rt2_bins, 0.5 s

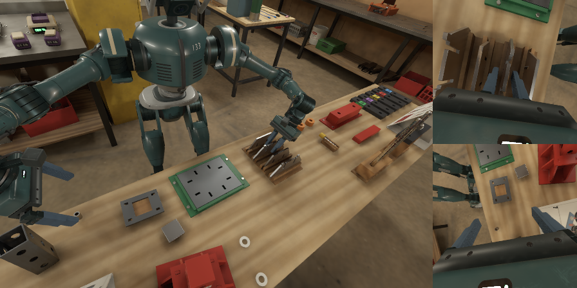R 526 -377 211, -5 48 -87, 100 8 -1, 110. L 432 284 53, 7 -45 -89, -99 -17 0, 28. Base. Camera 851 -211 651, -60 34 -72, 40 91 10

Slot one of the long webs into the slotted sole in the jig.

0 128 128 128 128 128 128 0 128 128 127 128 128 126 250 128 128 128
